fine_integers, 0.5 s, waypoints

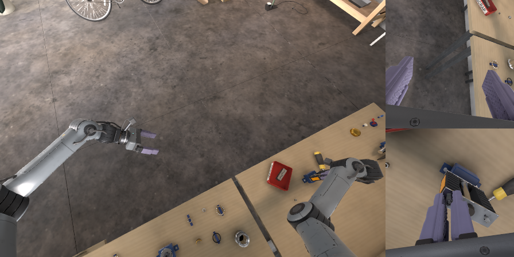R 287 -674 147, 0 0 -100, 90 -43 0, 11. L 462 171 261, -4 -80 -59, -89 -24 38, 94. Base. Camera 219 -2 972, 40 -2 -92, -4 -100 0
28694,-67382,14736,-26548,-16777,63,1058,46201,17070,26066,19181,-12097,5674,9400,0,0,0

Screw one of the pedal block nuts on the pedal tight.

28756,-67297,14528,-28565,-13107,-26,1992,46203,17047,26037,19180,-12098,5671,9400,-8,7,1
